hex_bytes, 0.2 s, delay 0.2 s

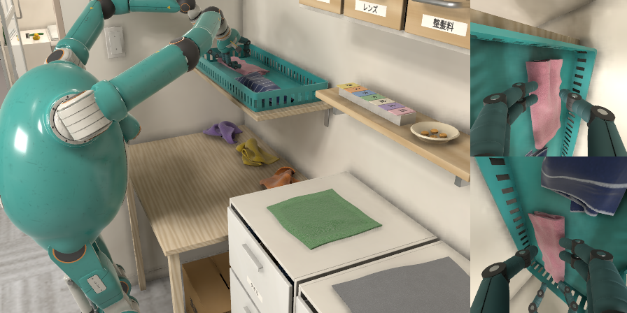R 11 456 1759, 39 73 56, -72 62 -30, 32, tips 0 -25 146, 12 24 147, -12 24 147. L -57 459 1917, 55 79 25, 73 -61 31, 33, tips 0 25 146, 12 -24 147, -12 -25 147. Base. Camera 868, -1 43 90, 100 3 0

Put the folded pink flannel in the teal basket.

7FF7DD7BD800800800B578008008008008008008008008008048237CC800800800B7C800800800800800800800800800800800800
